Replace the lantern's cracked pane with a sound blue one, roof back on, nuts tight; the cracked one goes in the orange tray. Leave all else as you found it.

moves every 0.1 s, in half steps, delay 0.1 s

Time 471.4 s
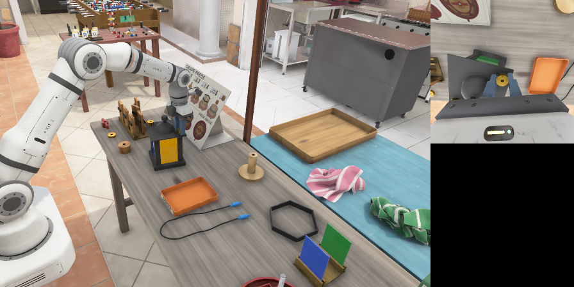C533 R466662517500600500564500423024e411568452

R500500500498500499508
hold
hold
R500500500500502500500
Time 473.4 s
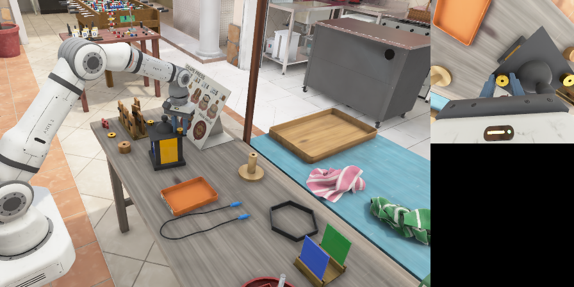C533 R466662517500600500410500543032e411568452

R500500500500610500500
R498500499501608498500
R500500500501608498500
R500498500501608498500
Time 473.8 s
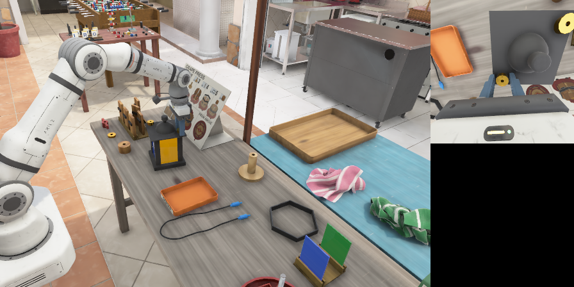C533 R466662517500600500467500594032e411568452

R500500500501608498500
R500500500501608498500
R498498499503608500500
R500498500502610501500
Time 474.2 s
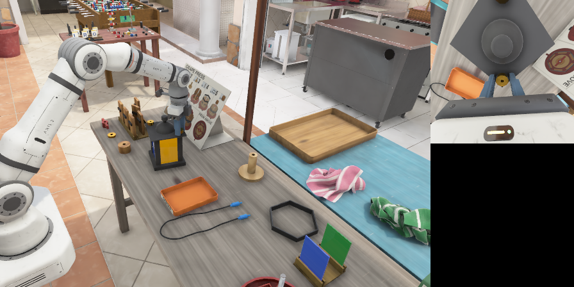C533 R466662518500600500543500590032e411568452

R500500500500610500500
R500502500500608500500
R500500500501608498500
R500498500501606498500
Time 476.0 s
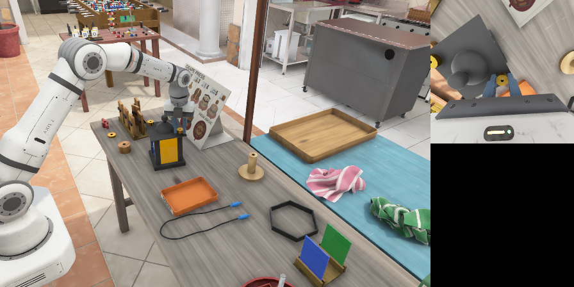C533 R466662517500600500600500500024e411568452

R500500500500392500500
R500500500499390502500
R500500500499390502500
R500500500499392502500
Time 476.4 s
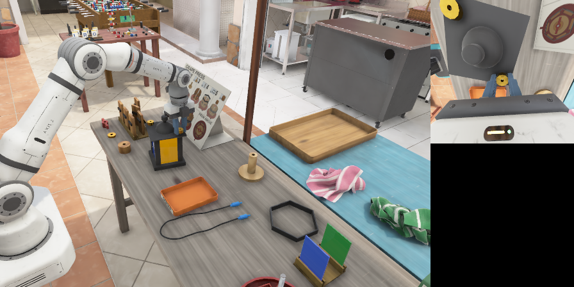C533 R466662517500600500572500569024e411568451

R500500500497392500500
R498500499497392500500
R498500499497390500500
R498500499497390500500
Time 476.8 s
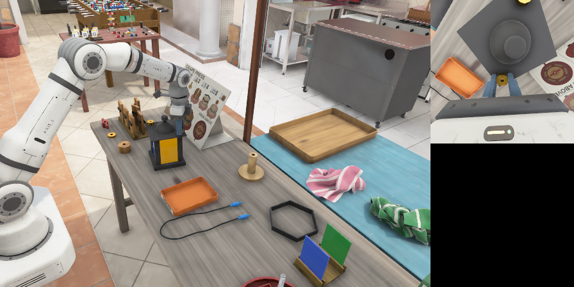C533 R466662517500600501503499600024e411568451

R498500499497392500500
R498500499497392500500
R498500499497390500500
R498500499497390500500
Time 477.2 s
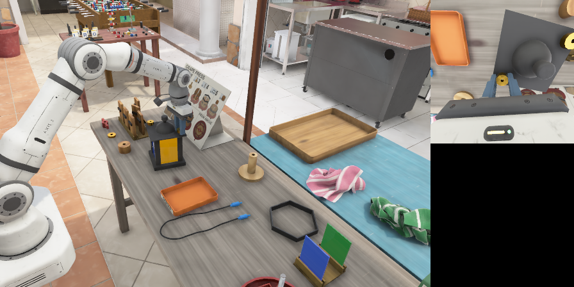C533 R466662518500600501431499573024e411568451

R498500499497392500500
R500500497497392500500
R500500497497390500500
R500500497497390500500
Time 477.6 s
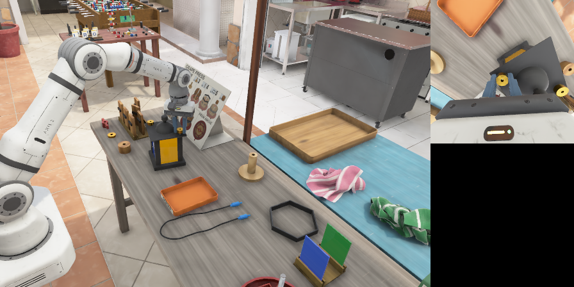C533 R466662518500600501400500502024e411568451

R501500498498392499500
R501500498498392499500
R501500498497392500500
R501500498497392500500
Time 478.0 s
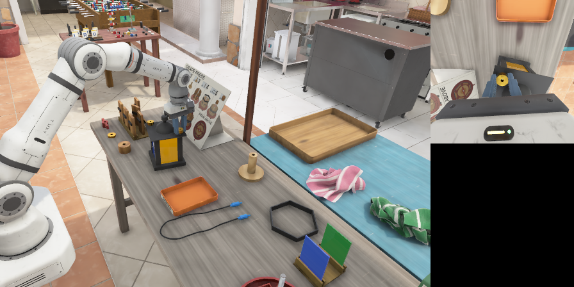C533 R466662518500600501428500431024e411568452

R501500498498390499500
R501500498498390499500
R501500498497394500500
R501498498497426500500
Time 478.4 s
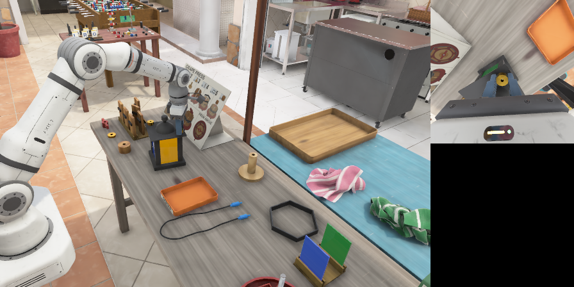C533 R466662517500600501498501400024e411568451

R500496500500468500500
hold
R500496500
hold
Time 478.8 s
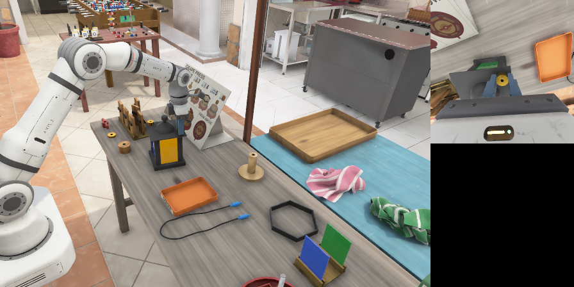C533 R466661517500600500531500405024e411568451

hold
R500480500500502500500
R498462496500506500500
R490458483500516500500
R482468467500528500500
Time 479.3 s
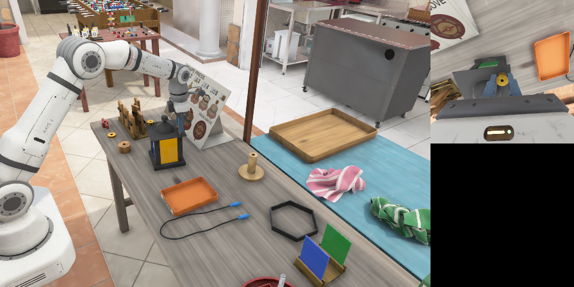C533 R466658517500600500529500404024e410567451

R475486454500534500500
R470502447500536500500
R469514444500538500500
R470520447500538500500
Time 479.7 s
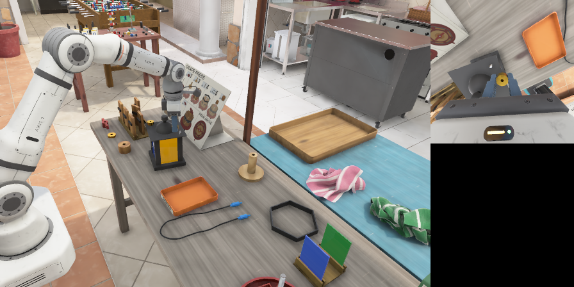C533 R461655509500600500507500400024e406560444

R471526448500538500500
R473530450500538500500
R474534451500536500500
R475536454500536500500
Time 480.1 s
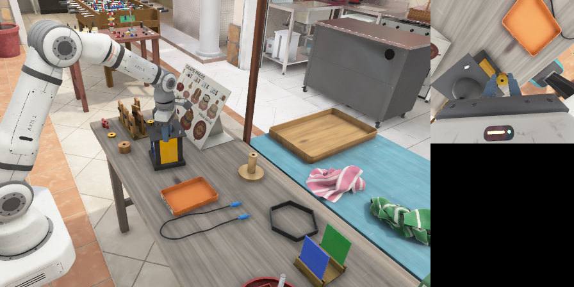C533 R455660498500600500478500402024e402555438

R475540456500536500500
R476542459500538500500
R477546460500538500500
R479548462499536502500
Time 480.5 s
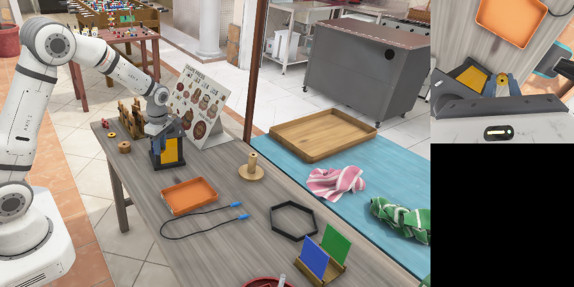C533 R450668488500600500453501412024e400553435

R481552466499536502500
R483554470500538500500
R483556472500538500500
R485558476500536500500
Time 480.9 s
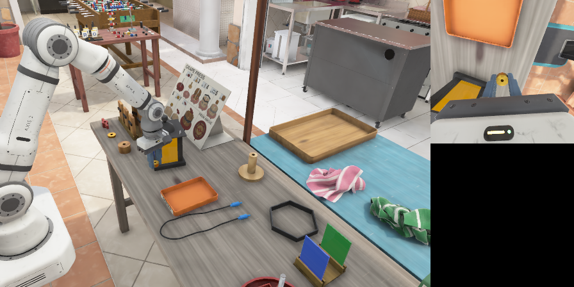C533 R446679481500600500431500428024e402554435

R489560482500536500500
R491560486500536500500
R494560488500536500500
R496556492500532500500
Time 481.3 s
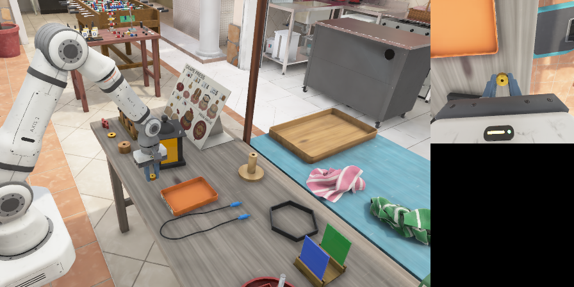C533 R443692477500600500414500449024e406557439

R498542499500520500500
R500526500
R500512500
hold
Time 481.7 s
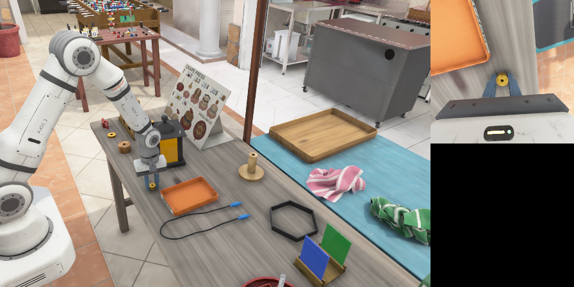C533 R443701476500600500407500463024e411562443

R500502500500500500500
hold
R500500500
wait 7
R500500500500500500514
hold
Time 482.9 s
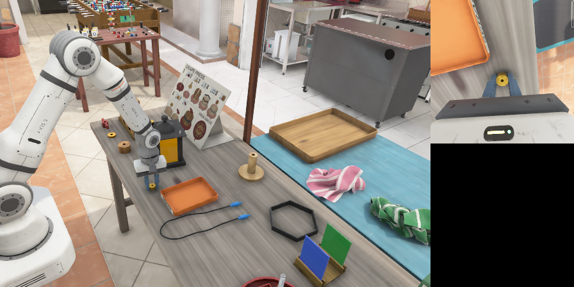C533 R443701476500600500407500463024e411562443

hold
hold
hold
R500486500
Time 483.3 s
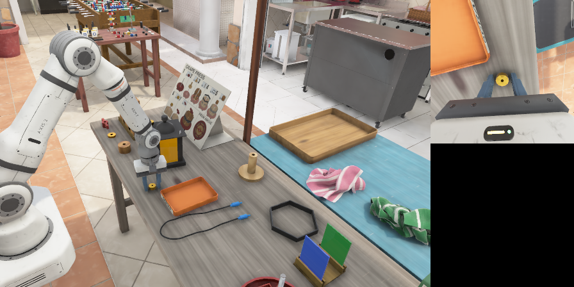C533 R443701476500600500407500463038e411562443

R500464500
R499438502500510500500
R498422509500524500500
R497414520500534500500
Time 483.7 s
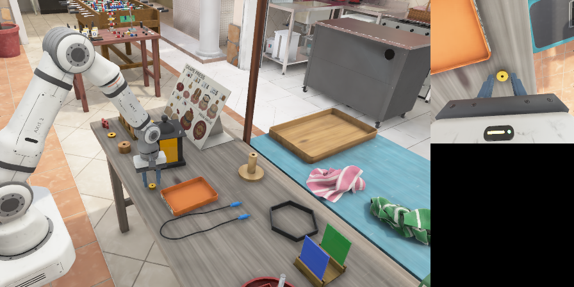C533 R443694476500600500406500465038e407558440

R494412531498536499500
R493416540498536499500
R492420547500536500500
R492426554500538500500
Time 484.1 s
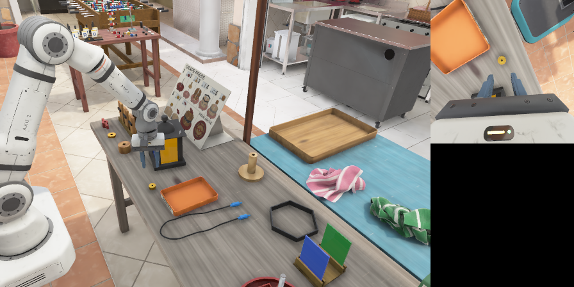C533 R442676482500600500401500490038e398552434

R490428560500538500500
R489432564500536500500
R490436567500536500500
R490440570500536500500
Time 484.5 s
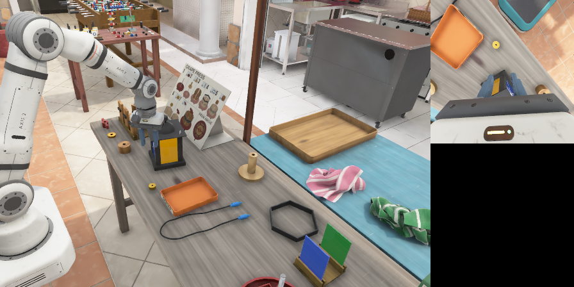C533 R440661495500600500401500516038e393550434

R488444573501536498500
R486450575503538500500
R487454578502538501500
R488462583500536500500
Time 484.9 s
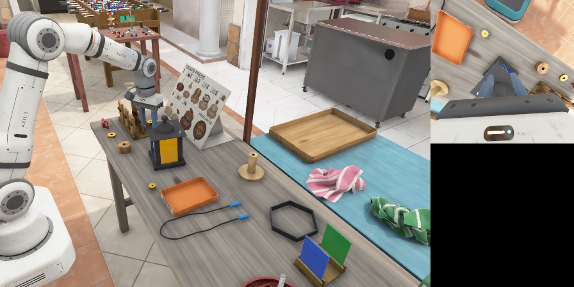C533 R437649510500600500409500542038e392552439

R485474586500536500500
R487494578500534500500
R490516563502530501500
R493534542503522500500
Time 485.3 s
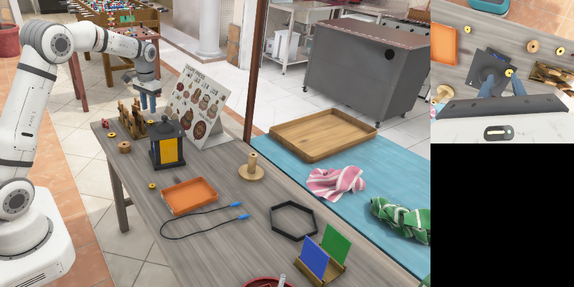C533 R435643527500600499423500564038e393558449

R496540519501516498500
R498530506
R500514500500504500500
hold
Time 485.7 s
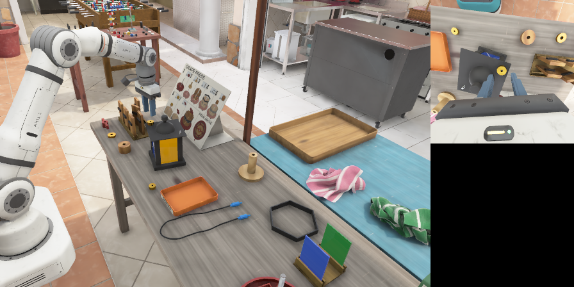C533 R434650533500600499432500573038e394562455

hold
hold
R500500500
R500504500500500500497
R500518497
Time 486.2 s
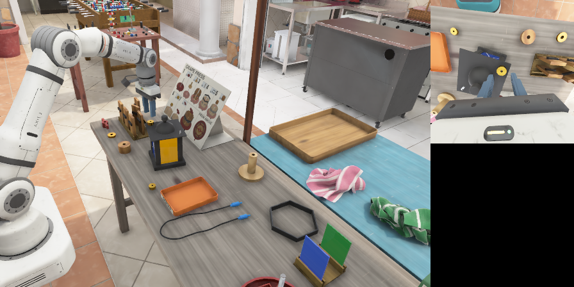C533 R434651533500600500432500574038e395562455

R501534496
R501544496
R500544497
R500538497
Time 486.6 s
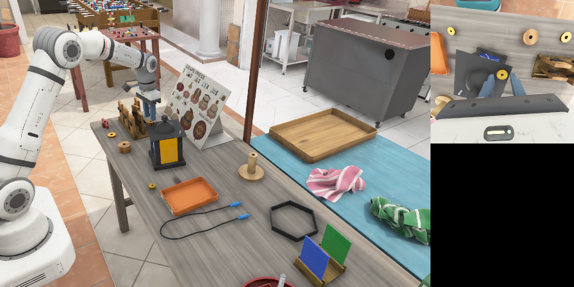C533 R434657532500600500432500574035e395563456

R500526500
R500512500
hold
hold
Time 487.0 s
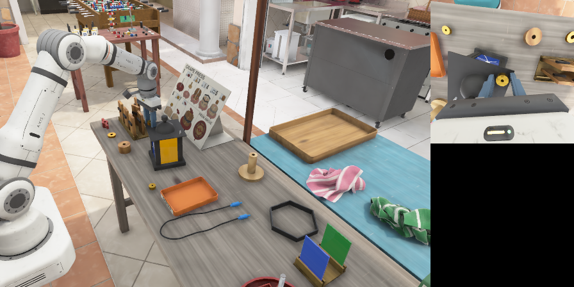C533 R434663532500600500432500574035e396565457

R500500500
R500500500500500500465
hold
hold
hold
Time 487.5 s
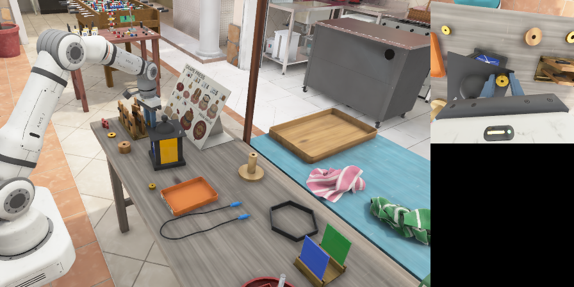C533 R434663532500600500432500574027e396565457

hold
hold
R500500500500490500500
R500500500500456500500
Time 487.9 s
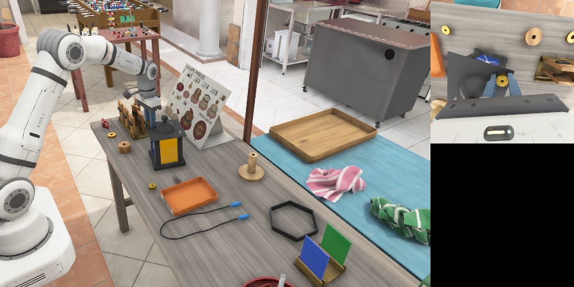C533 R434663532500600500432500573024e396565457

R500500500500420500500
R500500500499400502500
R500500500499398502500
R500500500499398502500
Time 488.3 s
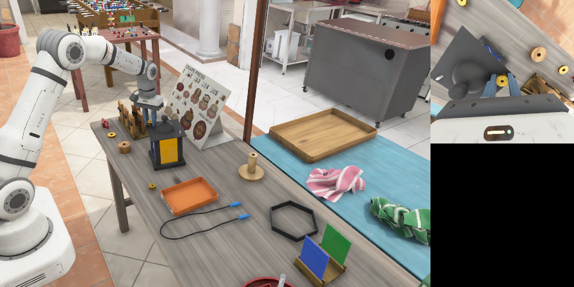C533 R434663532500600500403500525024e396565457

R500500500499398502500
R500500500499398502500
R500500500499398502500
R500500500499398502500
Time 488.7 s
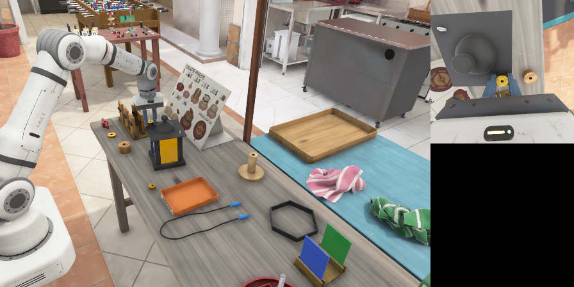C533 R434663532500600500412500453024e396565457

R498500499499398502500
R498500499497398500500
R498500499497398500500
R498500499497398500500
